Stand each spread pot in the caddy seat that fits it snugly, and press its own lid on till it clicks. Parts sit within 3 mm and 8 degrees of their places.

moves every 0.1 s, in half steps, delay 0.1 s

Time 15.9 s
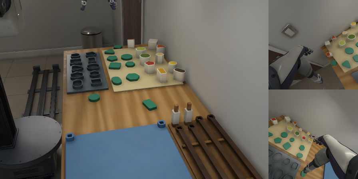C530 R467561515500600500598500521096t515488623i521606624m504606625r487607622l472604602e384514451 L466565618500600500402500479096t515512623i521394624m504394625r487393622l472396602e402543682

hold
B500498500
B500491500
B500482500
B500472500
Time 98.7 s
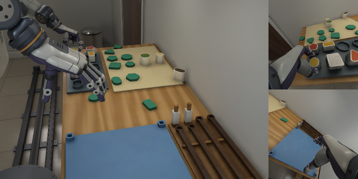C530 R468576375500600500598500521096t515488623i521606624m504606625r487607622l472604602e376536324 L425631574517592465411500455036t515479624i524428626m506428625r490457556l478458551e323548591

L500500500t500507500m500492500r500503503l500501504
Lt500503500i500497500m500497500r500501505l500501503
Lm500501500r500501503l501501506
L500492500t501498500r500500502
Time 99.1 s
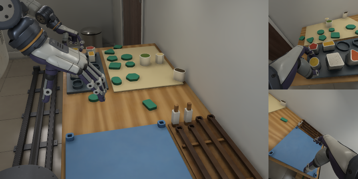C530 R468576375500600500598500521096t515488623i521606624m504606625r487607622l472604602e376536324 L425631574517592465411500455049t514485624i524422625m506421625r490459560l478460555e323548591

L500480500i500501500r500500502
L509468498r500500502l500500502
L524458495r500500502
L539462492502502500500t500511500i500489500m500490500r500500502
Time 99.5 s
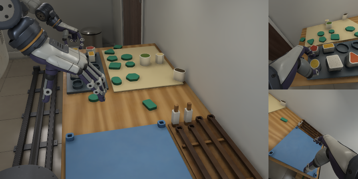C530 R468576375500600500598500521096t515488623i521606624m504606625r487607622l472604602e376536324 L426627574517592465411500454047t515484624i524423625m506422625r490459563l479460559e322546590

L545478489504508499500r500500502
L553492489508516500500t500509500r500500502
L566498486510524500500
L586496480514532501500r500501501
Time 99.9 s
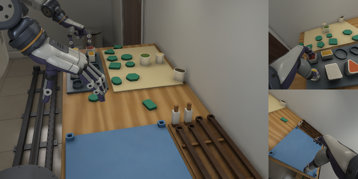C530 R468576375500600500598500521096t515488623i521606624m504606625r487607622l472604602e376536324 L436622572515594468408501461067t515494624i524412625m506413625r490459565l478460559e328549593

L603498475515534499500
L612498473516534499500
L614500473515534499500
L614498473515534499500e621552507
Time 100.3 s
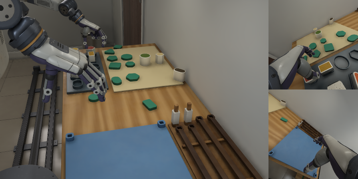C530 R468576375500600500598500521096t515488623i521606624m504606625r487607622l472604602e376536324 L456622568508596475401504484068t515495624i524412625m506412625r490460566l478460559e347560600

L616500472515534499500
L616498472517532497500
L615500471516532499500
L614500473515532499500
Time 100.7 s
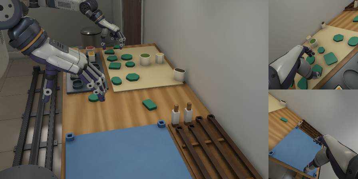C530 R468576375500600500598500521096t515488623i521606624m504606625r487607622l472604602e376536324 L479622563503599483400504508068t515495624i524412625m506412625r490460566l478460559e372570600

L612502473515534499500
L612506473515534497500
L610508472517532497500e617508441
L597508476515526499500
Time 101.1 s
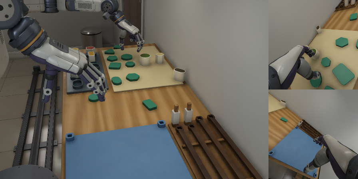C530 R468576375500600500598500521096t515488623i521606624m504606625r487607622l472604602e376536324 L501623558500600493405502531068t515495624i524412625m506412625r490460566l478460559e396575592

L576506481511520498500
L550506488506514499500
L530504494504510499500
L515502499
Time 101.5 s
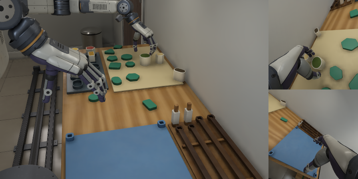C530 R468576375500600500598500521096t515488623i521606624m504606625r487607622l472604602e376536324 L515624554499600499410500544068t515495624i524412625m506412625r490460566l478460559e415576580

hold
L500500500
hold
hold
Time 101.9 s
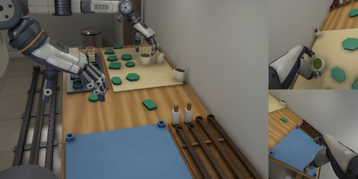C530 R468576375500600500598500521096t515488623i521606624m504606625r487607622l472604602e376536324 L516624554500600500411500545068t515495624i524412625m506412625r490460566l478460559e415576580

hold
L500510500
L500520500
L500530498
L500530498500500498500t500495500i500505500m500504500
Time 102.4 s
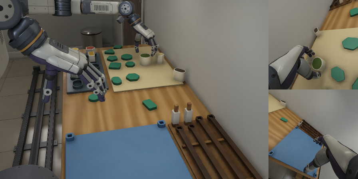C530 R468576375500600500598500521096t515488623i521606624m504606625r487607622l472604602e376536324 L516626554500600500411500545068t515495624i524412625m506412625r490460566l478460559e415577579

L498524498
L498516498t500498500i500501500m500501500
Lt500492500i500503500m500504500r500500499l500500499
Lt500499500i500501500m500501500r500500501l500501500
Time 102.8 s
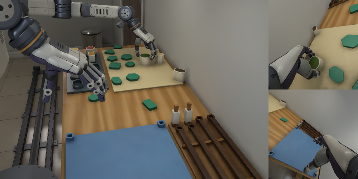C530 R468576375500600500598500521096t515488623i521606624m504606625r487607622l472604602e376536324 L516631554501600500411501545061t515491624i524415625m506415625r490460566l478460559e415579579

Lt500494500i500504500m500503500r500500499l501500499
Lt500502500i500499500m500499500r500500501l501500501
Lt500502500i500499500
Li500499500
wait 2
Lt500495500i500505500m500505500
hold
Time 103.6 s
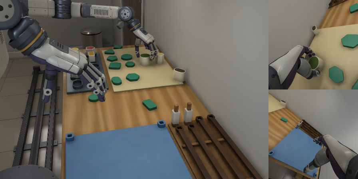C530 R468576375500600500598500521096t515488623i521606624m504606625r487607622l472604602e376536324 L516631554501600500411501545058t515489624i524417625m506417625r490460566l479461560e415579579

Lt500495500i500505500m500505500
Lt500501500i500505500m500505500
Lt500494500i500503500m500503500
Lt501477496i499510499m500510498r500500498l500500498
Lt503460489i498517496m500516495r500500497
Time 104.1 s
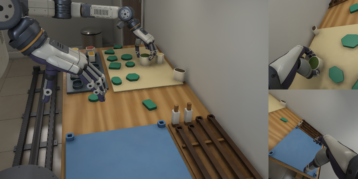C530 R468576375500600500598500521096t515488623i521606624m504606625r487607622l472604602e376536324 L516631554501600500411501545049t515486625i524423626m506422625r490460566l479461560e415579579

Lt504457486i498520495m500519494l500500497
L500494500t504457485i498523494m500522493r500500497
L500484500r500500497l501500498
L488468497r500500497l501499498
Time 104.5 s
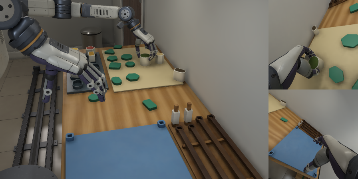C530 R468576375500600500598500521096t515488623i521606624m504606625r487607622l472604602e376536324 L516631554501600500411501545046t515483624i524423625m506422625r490460563l479461557e415579579

L463456492r500500497l501499498
L435456488r500500497l500500498e447474546
L412468483500504500500t505457485l500500498
L398482480500508502500r500499498l500500498
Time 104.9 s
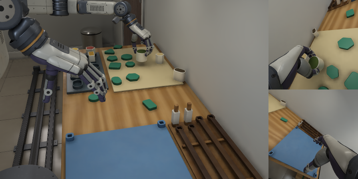C530 R468576375500600500598500521096t515488623i521606624m504606625r487607622l472604602e376536324 L507623552501600500411501545046t515483624i525423625m507422625r491460559l479460554e405575587

L392492479500508502500
L392496477500506502500
L392500477500506502500r499499499l500499499
L390500477500506502500
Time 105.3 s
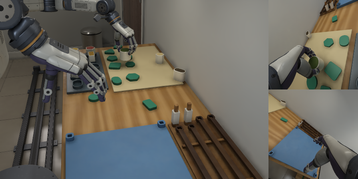C530 R468576375500600500598500521096t515488623i521606624m504606625r487607622l472604602e376536324 L489622548501600501413500549046t515483624i525423625m507422625r491459558l479460552e393574593

L392500479500506502500e418478528
L396502480498508502500t506457485r500499499l500499499
L400504481498508502500
L412508481
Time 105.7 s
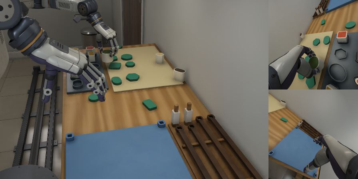C530 R468576375500600500598500521096t515488623i521606624m504606625r487607622l472604602e376536324 L468622544501600501415500552046t515483625i525423625m507422625r490459557l478459552e377570599

L433510486
L459512491
L482512496
L494510499
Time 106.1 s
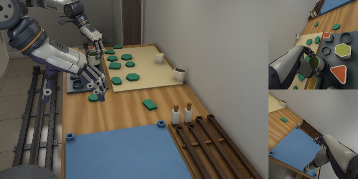C530 R468576375500600500598500521096t515488623i521606624m504606625r487607622l472604602e376536324 L453624541500600500416500554046t516483625i525423625m507423625r490458556l478458551e366568600

hold
L500500500500502500500
hold
hold
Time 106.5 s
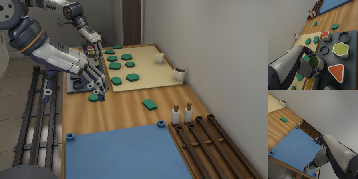C530 R468576375500600500598500521096t515488623i521606624m504606625r487607622l472604602e376536324 L453625541500600500416500555046t516483625i525423625m507423625r490458556l478458551e366568600

hold
L500502500
L500504498
L498508498
L500512498
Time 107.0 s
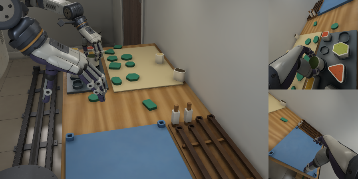C530 R468576375500600500598500521096t515488623i521606624m504606625r487607622l472604602e376536324 L453626541500600500416500555046t516483625i525423625m507423625r490458556l478458551e366568600

L500516500
L500518500
L498518502
L500518500
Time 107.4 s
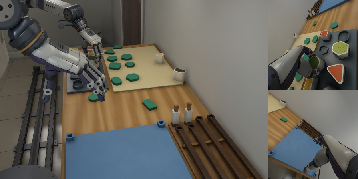C530 R468576375500600500598500521096t515488623i521606624m504606625r487607622l472604602e376536324 L453628541500600500416500555046t517484625i525424625m507423625r490458556l478458551e366569600

hold
L500502500
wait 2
Lt502477495i498511498m499511497
Lt499500500i500501500m500501500
Lt500502500i500498500m500498500
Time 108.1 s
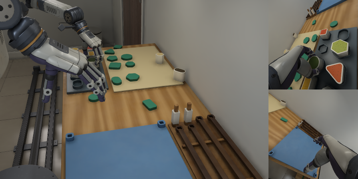C530 R468576375500600500598500521096t515488623i521606624m504606625r487607622l472604602e376536324 L453630540500600500416500555046t517484625i525423625m506423625r490458556l478458551e366570600

Lt500504500i500496500m501496500
Lt500509499i500490500m500490500r500501502l500501501
L500502500i499491500m500491500l500500503
Lt499503500i499497500m500497500r500501506l500501503
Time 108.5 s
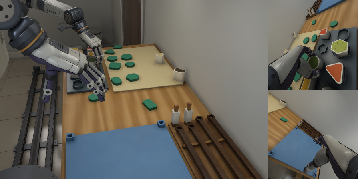C530 R468576375500600500598500521096t515488623i521606624m504606625r487607622l472604602e376536324 L453631541500600500416500555064t516493624i525414625m507414625r490459558l478459552e366570600

Lt499499500m500502500r500501504l501502506
L500492500t499497500
L500480500i500501500r500500502l500500503
L512464503i500501500r500500502l500500502
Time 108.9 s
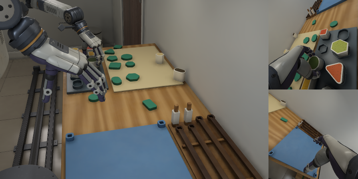C530 R468576375500600500598500521096t515488623i521606624m504606625r487607622l472604602e376536324 L453629541500600500416500555061t515492624i524415625m507415625r490460562l479460558e366569600

L533452507r500500502
L563456511505500497500t500496500i500502500m500502500r500500503
L590474517512500492500t501486500i499506500m499506499r500500501l501500499
L608490519517500489500t500494500i500503500m500503499r500500501l500501500e585510483
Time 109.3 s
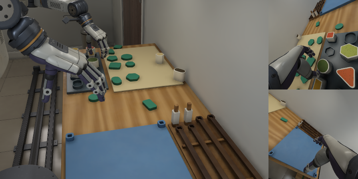C530 R468576375500600500598500521096t515488623i521606624m504606625r487607622l472604602e376536324 L461622542501600502416500555058t515489624i524417625m507417625r490460565l479460559e370569600

L616498521517500489500t501485499i499508500m500508499r500500498l500500499
L616498521517500489500t499505500i500499500m500499501r500500501l500500501
L616500523515500489500
L616500523515500489500
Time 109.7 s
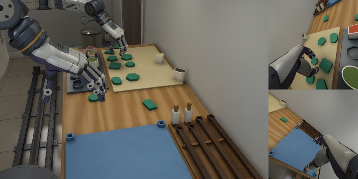C530 R468576375500600500598500521096t515488623i521606624m504606625r487607622l472604602e376536324 L484621547508599513416500555045t515481624i523421625m506421625r490460565l479461559e387572596

L614502522515500489500m500499500
L616502521515500489500
L616504523515500489500e578502451
L614506522514500491500
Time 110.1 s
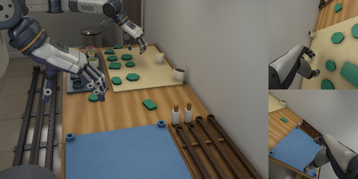C530 R468576375500600500598500521096t515488623i521606624m504606625r487607622l472604602e376536324 L510622553515596523416500555053t515487624i523419625m506419625r490460566l479461559e408574586

L612508522515498489500
L601512517512498490500
L579510515510500492500
L553508511508500493500
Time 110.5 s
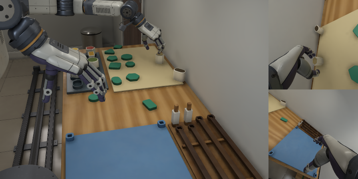C530 R468576375500600500598500521096t515488623i521606624m504606625r487607622l472604602e376536324 L528623556519594530416500554053t515487624i523419625m506419625r490460566l479461559e419575576

L533504509505500495500
L515502505
L508500502
hold
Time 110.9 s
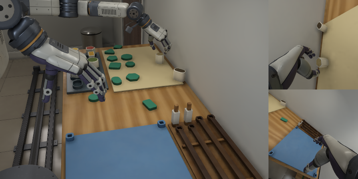C530 R468576375500600500598500521096t515488623i521606624m504606625r487607622l472604602e376536324 L534624558521592532416500554053t515487624i523419625m506419625r490460566l479461559e425575570

hold
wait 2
L498510500
L498522498
L498534498502500500500
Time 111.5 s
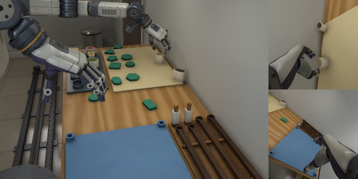C530 R468576375500600500598500521096t515488623i521606624m504606625r487607622l472604602e376536324 L535625558521592532416500554053t515487624i523419625m506419625r490460566l479461559e425576570

L498536498t500495500i500505500m500505500
L498530498
L500516498500500498500t500499500i501500500m500501500
L500508500t501492499i500503499m500503499r500500499l500500499
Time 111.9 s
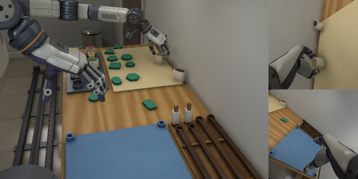C530 R468576375500600500598500521096t515488623i521606624m504606625r487607622l472604602e376536324 L534631557521592533416500554046t515484624i523423625m506423625r490460566l479461559e425579569

Lt500501500i500501500m500501500r499500500l501500500
Lt501494500i500504500m500504500r500500499l500500499
Lt500502500i500500501m500500501r500500501l500500501
Lt500501500m500499500
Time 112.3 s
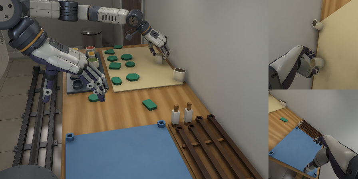C530 R468576375500600500598500521096t515488623i521606624m504606625r487607622l472604602e376536324 L534632557522592533416500554041t515481624i524424626m506425626r490460566l478461560e425579569

Li500499500
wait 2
Lt500496500i500505500m500505500
hold
Lt500496500i500505500m500505500
Lt500501500m500502500
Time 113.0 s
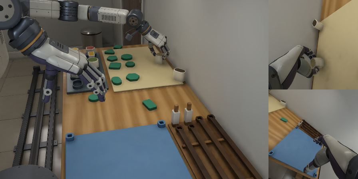C530 R468576375500600500598500521096t515488623i521606624m504606625r487607622l472604602e376536324 L534632557522592533416500554036t515479624i524428626m506428625r490460566l478461560e425579569

Lt501486497i499507498m500507498r500500498l501500499
Lt503470491i498514496m500513495r500500497l501500497
Lt504459484i498520494m499519492
Lr500500497l501500497
L500492500t504460484i498521493m499520492r500500497
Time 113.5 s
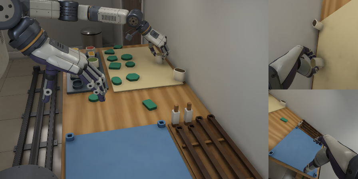C530 R468576375500600500598500521096t515488623i521606624m504606625r487607622l472604602e376536324 L534632557522592534416500554032t515476624i524430625m506430625r490460564l479461557e425579569

L498478500t504461484r500500497l500500498e501484506
L483464492r500500497l500500498
L456456478500502500500
L426460466500506500500r500499497l500499498
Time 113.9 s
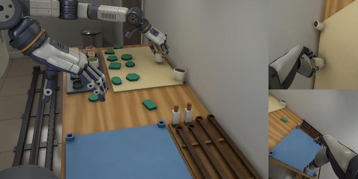C530 R468576375500600500598500521096t515488623i521606624m504606625r487607622l472604602e376536324 L532627556522592534416500555032t515477624i524430625m506430625r490460560l479461555e422576573

L402472459500510500500
L391486454498512502500
L390496452498512502500r499499498l500499498e434496551
L392498450500512502500e437494544
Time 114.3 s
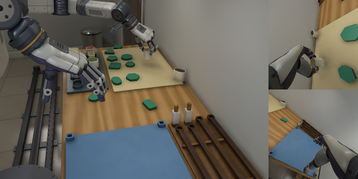C530 R468576375500600500598500521096t515488623i521606624m504606625r487607622l472604602e376536324 L514622548524592532420501560032t515477624i524430625m506430625r490459558l479460553e408575585

L390502450500510502500e441492538
L390502450500510502500r500498499l500499499
L390502450500510502500
L390500452500512502500
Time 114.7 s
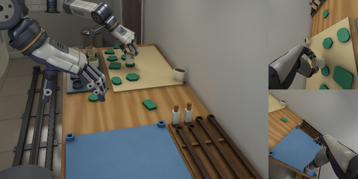C530 R468576375500600500598500521096t515488623i521606624m504606625r487607622l472604602e376536324 L495622539526592530424500565032t515477624i524430625m506430625r490458556l478458551e399574591

L390500452500512502500
L392502452500512502500
L396504451500514502500
L407508458500512502500
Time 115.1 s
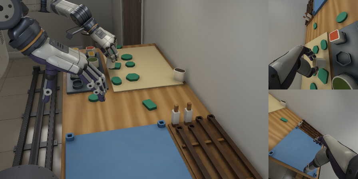C530 R468576375500600500598500521096t515488623i521606624m504606625r487607622l472604602e376536324 L473622529529592528429500571030t514476624i524430625m506431625r490457556l478458551e389574595

L427510468
L452512477t506461483m499517493
L476514489
L491512496
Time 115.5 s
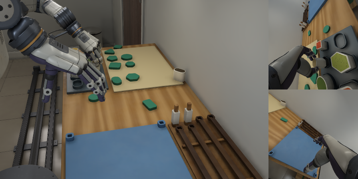C530 R468576375500600500598500521096t515488623i521606624m504606625r487607622l472604602e376536324 L458624522530592527433500574030t514476624i524430625m506431625r490457556l478458551e383575597

hold
hold
hold
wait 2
L502502498499496496500
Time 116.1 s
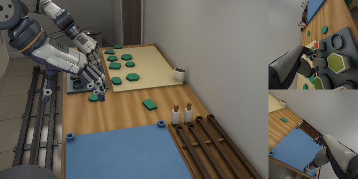C530 R468576375500600500598500521096t515488623i521606624m504606625r487607622l472604602e376536324 L457625522529592527433500574030t515476624i524430625m506431625r490457556l478458551e383576596

L502504498500492490500e500504498
L502504498501492486500
L502502498503492486500
L502504498502494490500
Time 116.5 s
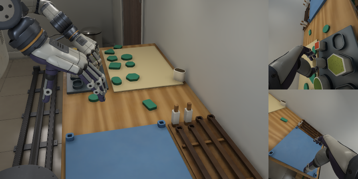C530 R468576375500600500598500521096t515488623i521606624m504606625r487607622l472604602e376536324 L458626521534590528430504571030t515476624i524430625m506431625r490457556l478458551e382577596

L502506498
L502510500
L502516500
L502518500
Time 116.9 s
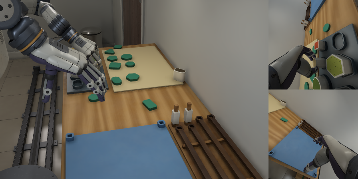C530 R468576375500600500598500521096t515488623i521606624m504606625r487607622l472604602e376536324 L458628521536588530429506570030t514476624i524430625m506431625r490457556l478458551e382579596

L502518500
hold
L504514501
Lt508461483i497522493
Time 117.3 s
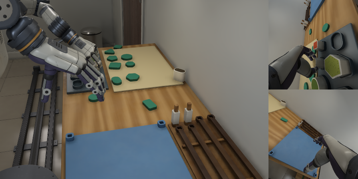C530 R468576375500600500598500521096t515488623i521606624m504606625r487607622l472604602e376536324 L457628521537588530429506570030t513476624i524430625m506431625r490457556l478458551e382580596

hold
hold
L503504503
L503494503
L505482503
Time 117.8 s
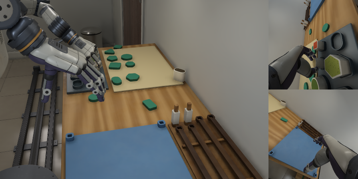C530 R468576375500600500598500521096t515488623i521606624m504606625r487607622l472604602e376536324 L457628521537588530429506570030t514476624i524430625m506431625r490457556l478458551e382580596

L504472501
L502472500
L500482500
L500492500
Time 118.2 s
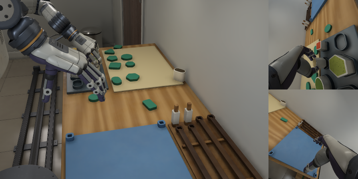C530 R468576375500600500598500521096t515488623i521606624m504606625r487607622l472604602e376536324 L458624521536588530429506570030t515476624i524429625m506431625r490457556l478458551e382578596

hold
hold
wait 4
L500502500501498496500
L498502500502496490500
